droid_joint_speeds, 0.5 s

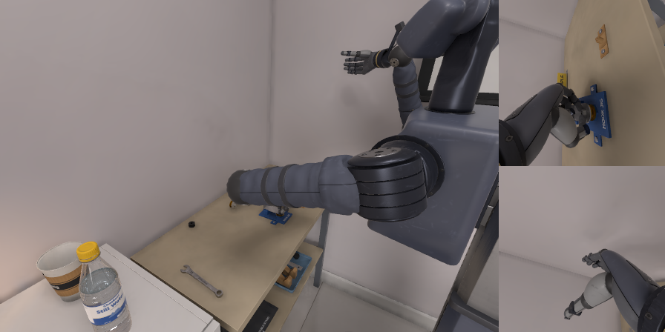R joints 57 61 2 128 38 -96 138, 495 -406 612, 95 30 7, 31 -91 -26, 96, tips 15 -12 123, 21 106 124, 4 106 125, -13 107 122, -28 104 102. L joints 71 9 -110 97 15 -76 57, 515 -40 29, 40 38 -83, -73 68 -3, 2, tips 18 -34 106, 18 -57 108, 7 -44 70, -9 -40 62, -21 -39 56. Torso joints 698. Base. Camera -45 624 603, 68 -62 -39, -67 -74 -1

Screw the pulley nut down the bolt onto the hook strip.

[-0.01, 0.00, 0.01, 0.00, 0.00, 0.00, 0.00, 0.00, 0.000, 0.000, 0.000, 0.000, 0.000, 0.000, 0.000, 0.000, 0.000, 0.000, 0.000, 0.000, 0.000, 0.000, 0.000, 0.47, 0.31, -0.50, -0.10, 0.09, 2.08, -1.01, 1.00, 0.000, 0.000, 0.000, 0.000, 0.000, 0.000, 0.000, 0.000, -0.009, -0.001, -0.001, -0.003, -0.001, -0.003, -0.004, 0.000, 0.000, 0.000, 0.000]
